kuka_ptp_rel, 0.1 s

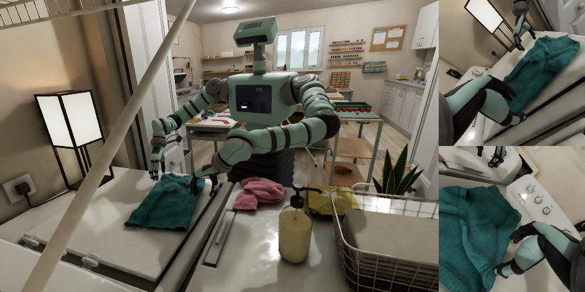R joints 36 46 -32 102 68 -75 38, 528 -199 67, 6 3 -100, 90 44 6, 59, tips 13 3 105, 17 75 105, 4 75 105. L joints 67 41 -60 71 112 -58 -17, 581 82 101, 4 -9 -99, -42 90 -10, 35, tips 13 -15 105, 18 -63 106, 3 -63 105. Torso joints 344. Base. Camera 1011 471 470, -75 -56 -35, -58 82 -6

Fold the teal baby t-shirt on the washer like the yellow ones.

R: PTP_REL {A1 -0.25, A2 -0.20, A3 -0.28, A4 -0.52, A5 -0.06, A6 0.32, A7 -0.57}
L: PTP_REL {A1 0.05, A2 -0.42, A3 0.18, A4 -0.94, A5 0.28, A6 -0.22, A7 -0.63}
L: GRIP(35.1)
